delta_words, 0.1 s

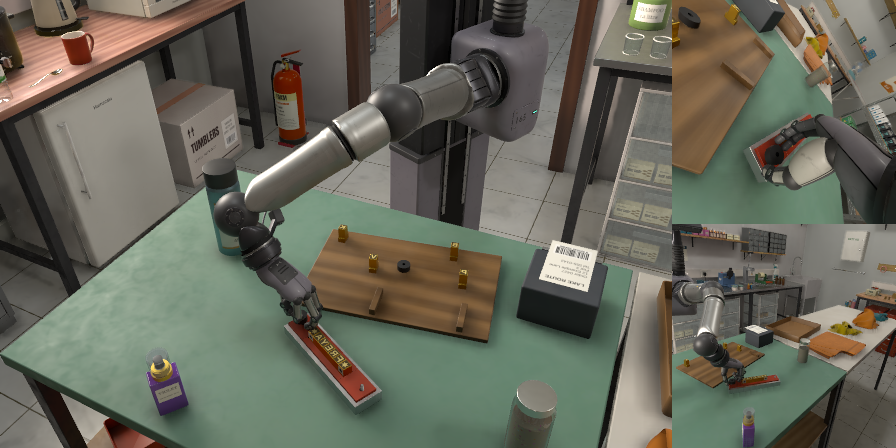R -95 705 702, 0 100 -1, 80 0 -59, 31, tips 13 17 104, 20 61 106, 5 62 105, -9 34 55. Base. Camera 749, -3 59 80, 100 5 0

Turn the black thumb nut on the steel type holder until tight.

R left 1 down 2 tipaway 0 close 2t500502500i500497499m500498500r500500499 B500500500
